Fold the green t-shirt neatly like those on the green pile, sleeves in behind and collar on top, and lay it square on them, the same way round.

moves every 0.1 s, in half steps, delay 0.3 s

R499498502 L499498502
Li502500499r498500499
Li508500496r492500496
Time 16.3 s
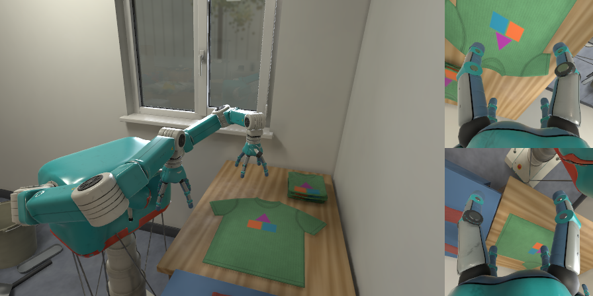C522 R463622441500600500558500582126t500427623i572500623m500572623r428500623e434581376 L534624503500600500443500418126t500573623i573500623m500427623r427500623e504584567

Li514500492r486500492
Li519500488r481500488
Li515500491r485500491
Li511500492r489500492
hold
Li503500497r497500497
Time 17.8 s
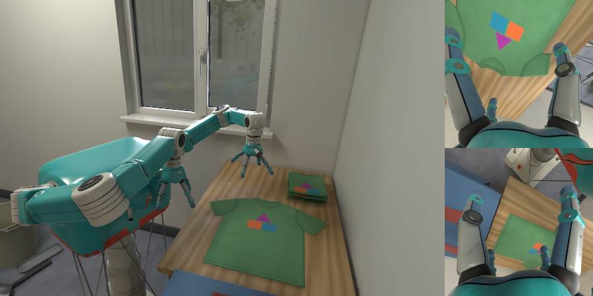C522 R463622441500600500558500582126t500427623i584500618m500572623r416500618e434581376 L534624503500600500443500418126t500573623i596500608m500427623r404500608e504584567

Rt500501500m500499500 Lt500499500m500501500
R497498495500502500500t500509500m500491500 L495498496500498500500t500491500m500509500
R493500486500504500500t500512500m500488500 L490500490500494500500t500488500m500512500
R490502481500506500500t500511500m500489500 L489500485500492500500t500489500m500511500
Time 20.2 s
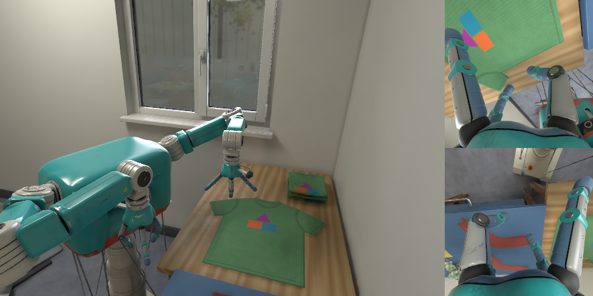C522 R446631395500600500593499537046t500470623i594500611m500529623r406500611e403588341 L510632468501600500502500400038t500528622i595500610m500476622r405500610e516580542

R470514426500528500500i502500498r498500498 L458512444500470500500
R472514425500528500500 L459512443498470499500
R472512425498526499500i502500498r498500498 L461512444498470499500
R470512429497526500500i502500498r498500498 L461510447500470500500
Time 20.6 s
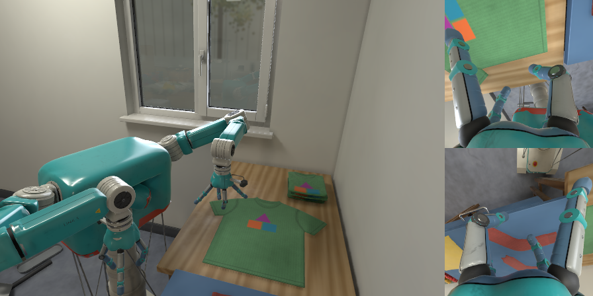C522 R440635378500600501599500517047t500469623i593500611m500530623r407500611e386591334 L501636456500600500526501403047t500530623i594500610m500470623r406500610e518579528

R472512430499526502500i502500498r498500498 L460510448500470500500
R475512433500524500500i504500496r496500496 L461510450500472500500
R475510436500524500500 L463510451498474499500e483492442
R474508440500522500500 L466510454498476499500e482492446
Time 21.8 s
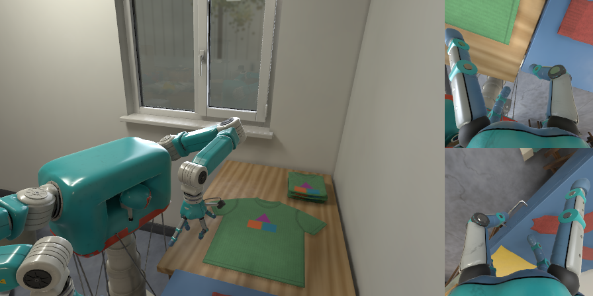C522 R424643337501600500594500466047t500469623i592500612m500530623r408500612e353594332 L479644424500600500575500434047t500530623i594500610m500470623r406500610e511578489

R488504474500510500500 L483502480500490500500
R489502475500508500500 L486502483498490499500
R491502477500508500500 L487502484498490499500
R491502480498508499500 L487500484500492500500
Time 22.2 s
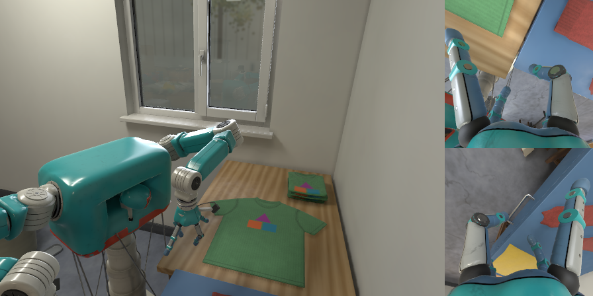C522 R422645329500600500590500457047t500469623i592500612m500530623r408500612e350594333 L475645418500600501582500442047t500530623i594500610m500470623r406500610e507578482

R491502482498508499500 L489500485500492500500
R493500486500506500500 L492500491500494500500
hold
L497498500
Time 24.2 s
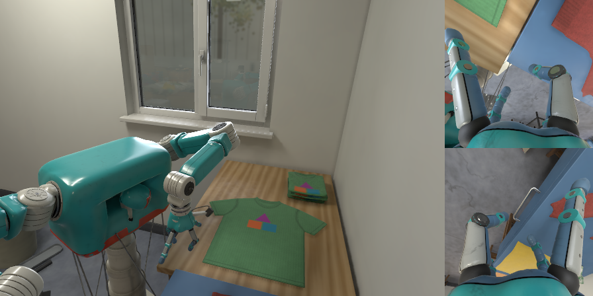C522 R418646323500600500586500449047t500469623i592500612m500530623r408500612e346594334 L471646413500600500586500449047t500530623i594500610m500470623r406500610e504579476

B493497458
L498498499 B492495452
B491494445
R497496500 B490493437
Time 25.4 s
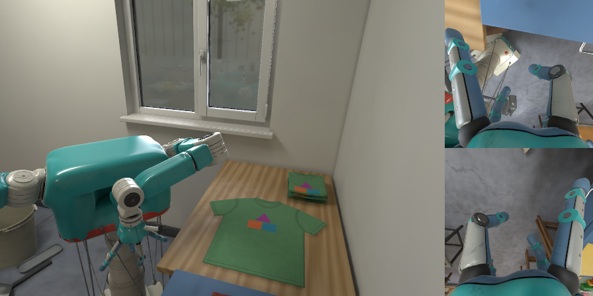C522 R352646338500600500559500419047t500469623i592500612m500530623r408500612e291594377 L437646400500600500559500419047t500530623i594500610m500470623r406500610e492579444

R499498502 B487477390
B487474391
B486472391
B486469393
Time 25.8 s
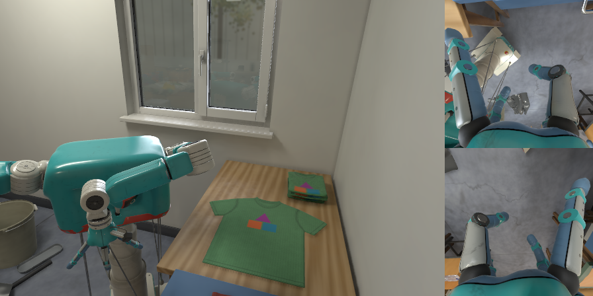C522 R320646357500600500539500408047t500469623i592500612m500530623r408500612e270594409 L417646397500600500538500408047t500530623i594500610m500470623r406500610e481579427

B486468389
R497498500 B486465395
B485463398
B486461397
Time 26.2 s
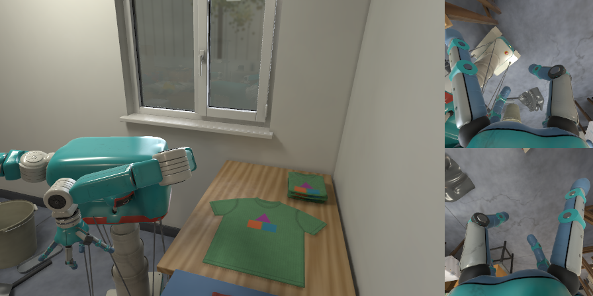C522 R291646384500600500515500401047t500469623i592500612m500530623r408500612e255594447 L395646399500600500514500401047t500530623i594500610m500470623r406500610e465579412

B486458400
L497498500 B486455407
B486453411
B487451414
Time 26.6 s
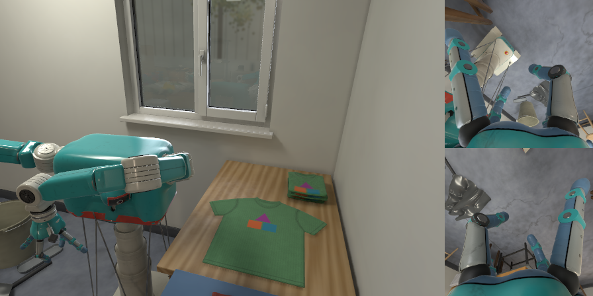C522 R271646414500600500491500400047t500469623i592500612m500530623r408500612e251594484 L376646404500600500491500400047t500530623i594500610m500470623r406500610e446579401

B488449419
B489447421
B491445426
B494443433
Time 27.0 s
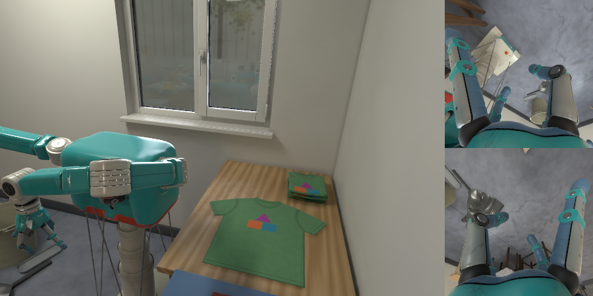C522 R260646442500600500472500404047t500469623i592500612m500530623r408500612e254594514 L361646412500600500472500404047t500530623i594500610m500470623r406500610e430579396

R500498497 B497442438
B500441443
B502440455
L499498502 B505438484
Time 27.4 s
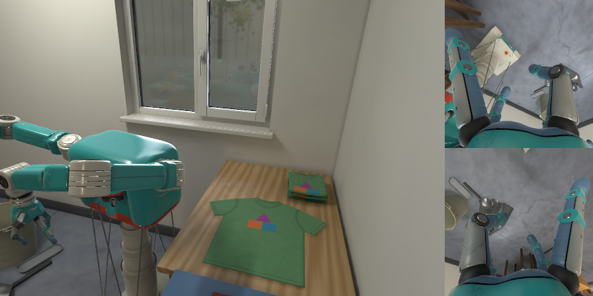C522 R257646463500600500459500409047t500469623i592500612m500530623r408500612e260594536 L352646420500600500459500409047t500530623i594500610m500470623r406500610e419579395

R504498493 B506436513
L505498494 B503436516
L505496504 B495436510
B482440481
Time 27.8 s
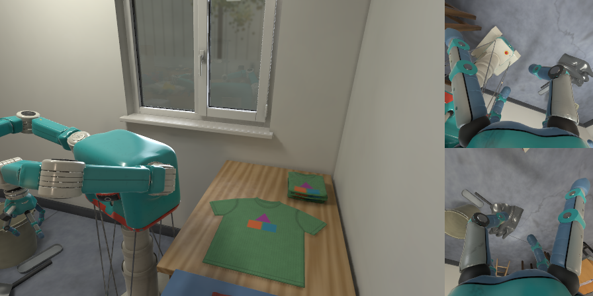C522 R253646485500600500446500416047t500469623i592500612m500530623r408500612e268594555 L342646428501600500446500416047t500530623i594500610m500470623r406500610e404579392

B472441475
L502494507 B464442475
B456443475
B449444475
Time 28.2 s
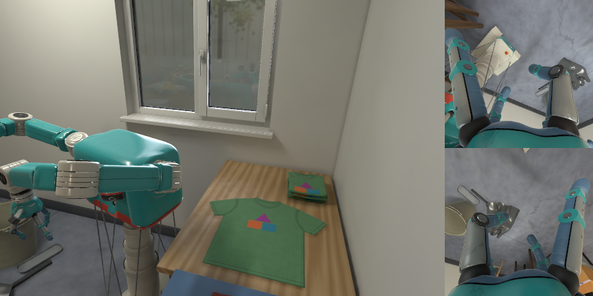C522 R257646477500600500452501412047t500469623i592500612m500530623r408500612e266594550 L349646427501600500452501412047t500530623i594500610m500470623r406500610e414579397

B444445475
R502496504 B440447475
B438448475
B437449475
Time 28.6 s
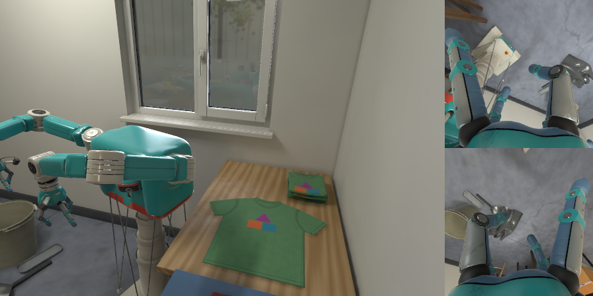C522 R270646498500600500452500412047t500469623i592500612m500530623r408500612e281594573 L362646448501600500452500412047t500530623i594500610m500470623r406500610e429579420

B439450475
B444451475
B449452476
B457453476
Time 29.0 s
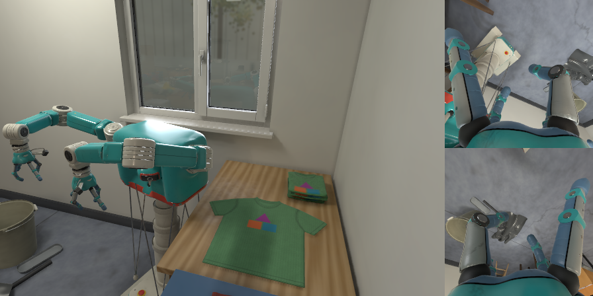C522 R284646519500600500452500412047t500469623i592500612m500530623r408500612e293594591 L376646469500600500452500412047t500530623i594500610m500470623r406500610e440579438

B465454476
B475454476
B486454476
hold
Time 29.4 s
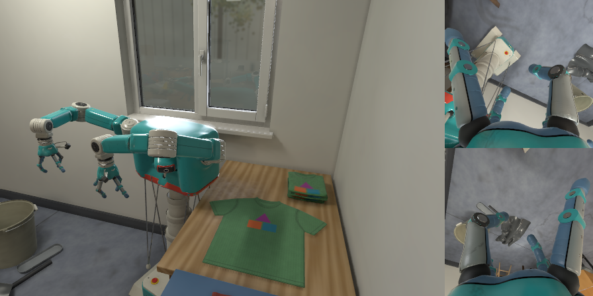C522 R297646539500600500452500412047t500469623i592500612m500530623r408500612e306594610 L389646489500600500452500412047t500530623i594500610m500470623r406500610e453579458

B501454479
B503454497
R504498498 L503498500 B504453516
B504453523
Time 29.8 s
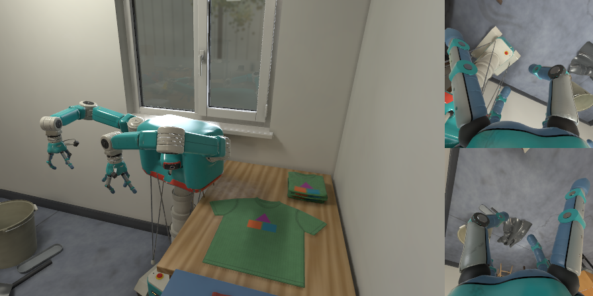C522 R301646548500600500451500413047t500469623i592500612m500530623r408500612e311594619 L392646496500600500450500413047t500530623i594500610m500470623r406500610e455579464

R502496501 L503496503 B503454531
B502455531
B502457525
B503458529
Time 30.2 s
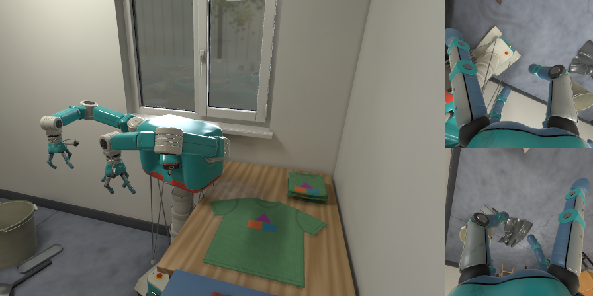C522 R301646545500600500452500412047t500469623i592500612m500530623r408500612e310594617 L393646495500600500452500412047t500530623i594500610m500470623r406500610e457579464

R500498503 B503459541
L503498497 B503460547
B502462549
R499498502 B502463552
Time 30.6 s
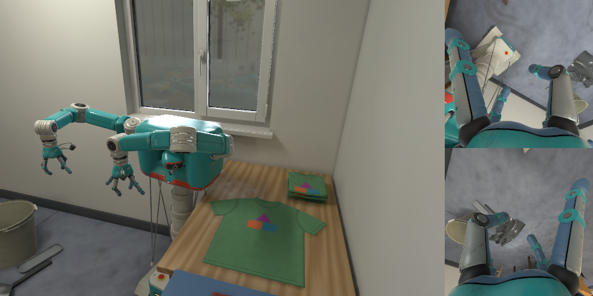C522 R304646530500600500463500407047t500469623i592500612m500530623r408500612e305594602 L402646491501600500463500407047t500530623i594500610m500470623r406500610e469579468

B503466550
L502498501 B504468556
B504469570
R504498498 B502470578
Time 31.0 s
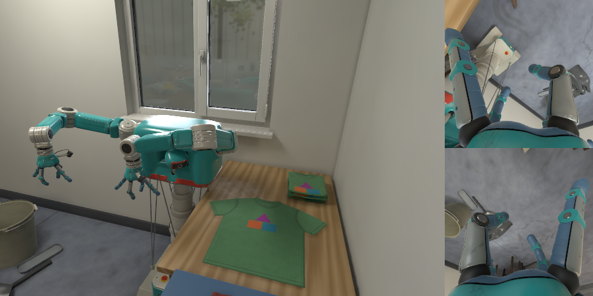C522 R314646507500600500480500402047t500469623i592500612m500530623r408500612e301594578 L417646486500600500480500402047t500530623i594500610m500470623r406500610e487579475

L503498500 B501473580
B500476574
B499479578
B499481583
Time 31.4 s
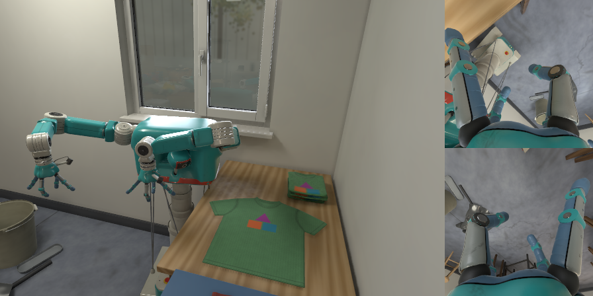C522 R328646482500600500500500400047t500469623i592500612m500530623r408500612e302594549 L433646483500600500500500400047t500530623i594500610m500470623r406500610e504579486

B498484583
R500498500 B497487584
B497490582
B497494580
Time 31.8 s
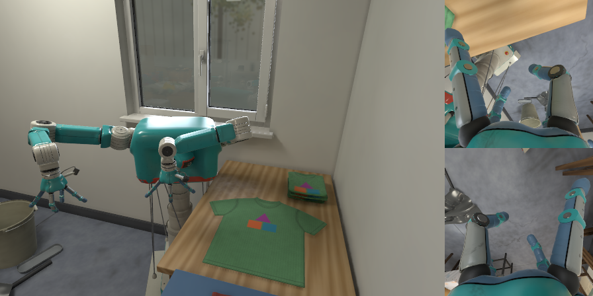C522 R351646458500600500523500403047t500469623i592500612m500530623r408500612e309594517 L453646482500600500523500403047t500530623i594500610m500470623r406500610e521579502

B497497581
L502498501 B498499580
B499502579
B500505578
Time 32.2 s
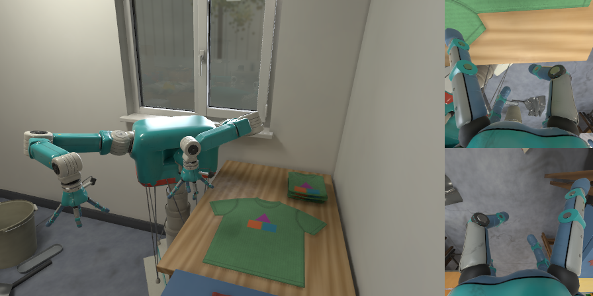C522 R381646438500600500547500412047t500469623i592500612m500530623r408500612e326594484 L473646488500600500547500412047t500530623i594500610m500470623r406500610e534579524

B501508577
B501510575
B502513571
B502515565
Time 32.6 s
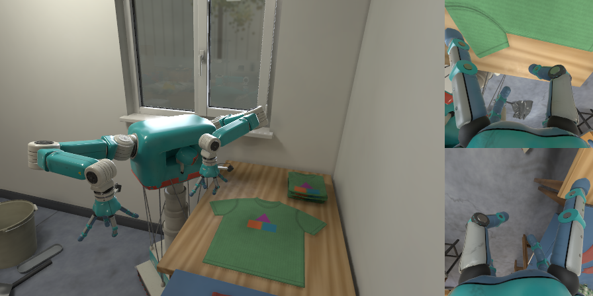C522 R413646427500600500567500426047t500469623i592500612m500530623r408500612e349594459 L491646498500600500567500426047t500530623i594500610m500470623r406500610e542579548

R502498501 B501518557
B499520551
B498522547
B498524549
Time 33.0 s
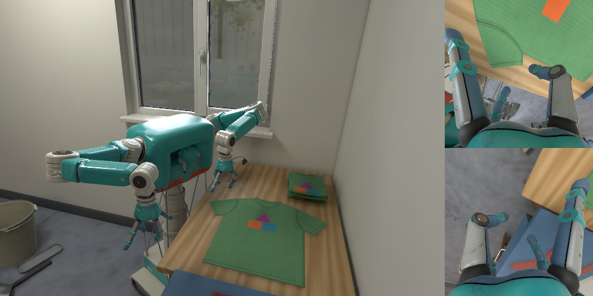C522 R448646423500600500582500443047t500469623i592500612m500530623r408500612e377594439 L507646510500600500582500443047t500530623i594500610m500470623r406500610e545579570

B498526548
B497528541
B497529534
R494496501 B497531531
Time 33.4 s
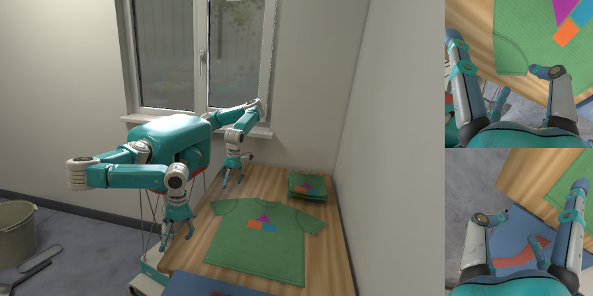C522 R471646424500600500590500457047t500469623i592500612m500530623r408500612e399594429 L516646519500600500590500457047t500530623i594500610m500470623r406500610e544579585

B496532525
B496534519
B496534518
B495535510
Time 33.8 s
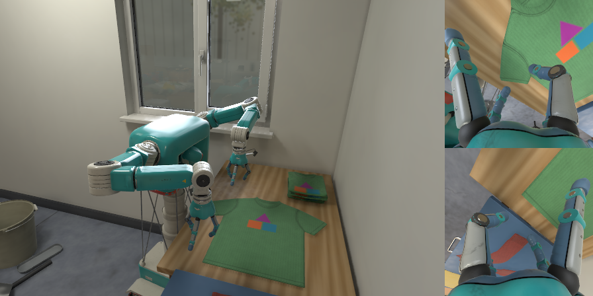C522 R488646428500600500595500468047t500469623i592500612m500530623r408500612e416594424 L522646527500600500595500468047t500530623i594500610m500470623r406500610e542579595

L497496500
L496496499
hold
R499498502
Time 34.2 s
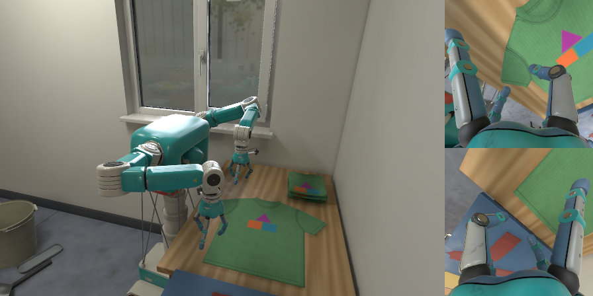C522 R494646429500600500596500471047t500469623i592500612m500530623r408500612e422594422 L524646529500600500596500471047t500530623i594500610m500470623r406500610e541579598

hold
hold
hold
hold
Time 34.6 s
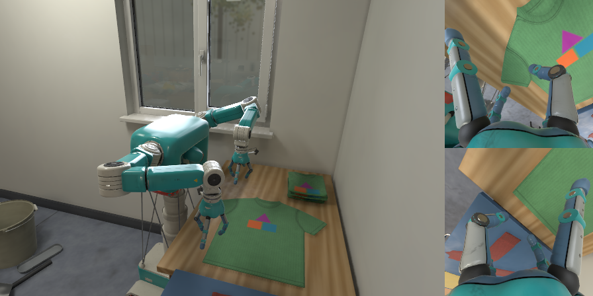C522 R495646429500600500596500472047t500469623i592500612m500530623r408500612e422594422 L524646530500600500596500472047t500530623i594500610m500470623r406500610e540579599

hold
hold
B501500500
B509500502
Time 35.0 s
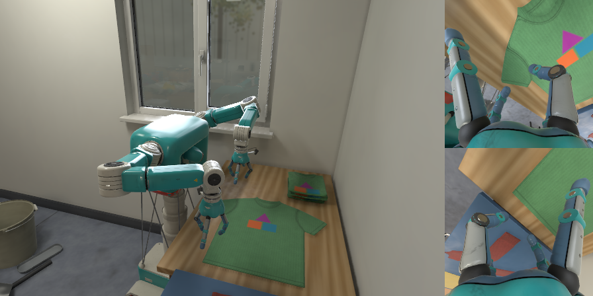C522 R495646429500600500596500472047t500469623i592500612m500530623r408500612e423594422 L524646530500600500596500472047t500530623i594500610m500470623r406500610e540579599

B520500510
B526500507
B522499494
B511499493
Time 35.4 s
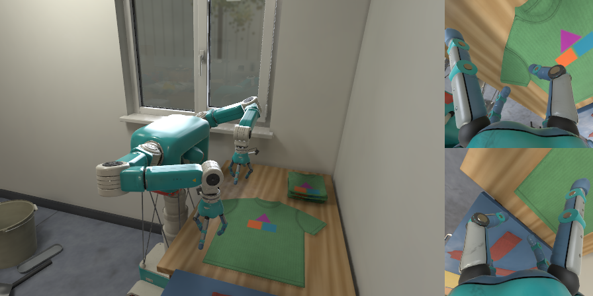C522 R497646429501600500596500472047t500469623i592500612m500530623r408500612e425594421 L525646530500600501596500472047t500530623i594500610m500470623r406500610e542579599

hold
hold
hold
hold
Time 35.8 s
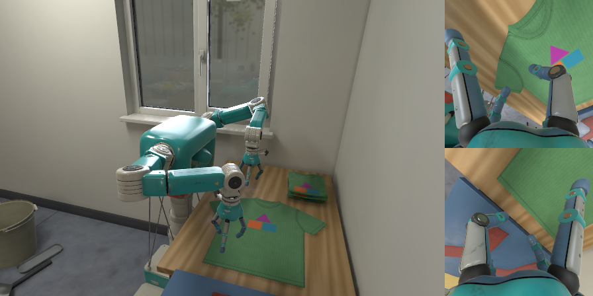C522 R509646427500600500597501474047t500469623i592500612m500530623r408500612e436594419 L536646528500600501597500474047t500530623i594500610m500470623r406500610e550579598

hold
hold
R499506504 L499506504 B500500500
R501514508 L501514506
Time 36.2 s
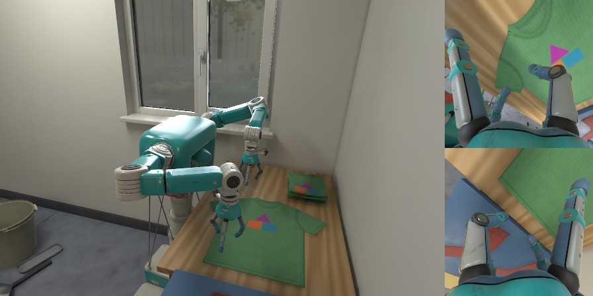C522 R509646427500600500597500474047t500469623i592500612m500530623r408500612e436594419 L536646528500600501597500474047t500530623i594500610m500470623r406500610e550579598

R501518514 L501518508
R500522516 L500522510
R502528517 L498530512
R502534520500502500500 L500534513500502500500
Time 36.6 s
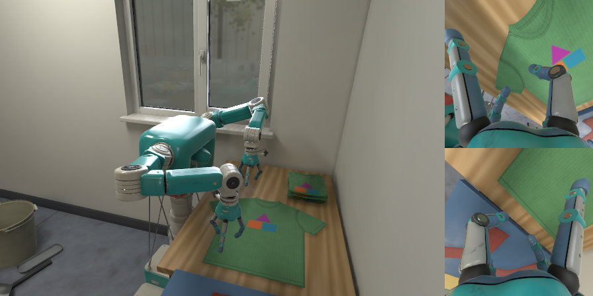C522 R508648428500600500597500474047t500469623i592500612m500530623r408500612e437595418 L536648529500600500596500474047t500530623i594500610m500470623r406500610e551579598

R502540523 L501540514
R502544525 L500544516
R503546521 L499546514
R502546517 L500550513
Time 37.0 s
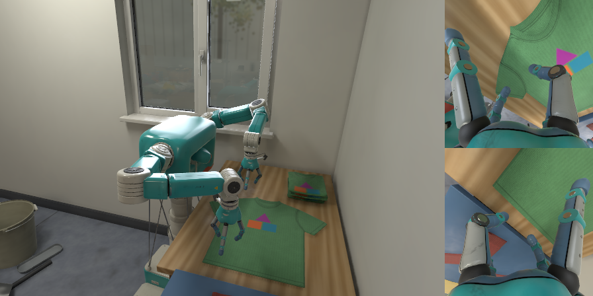C522 R509655432500600500596500473047t500469623i592500612m500530623r408500612e438597418 L536654531500600500596500473047t500530623i594500610m500470623r406500610e553582599

R500546513 L501548508
R499544507 L499544507
R499540504 L499540504498502499500
R499536502 L500536503
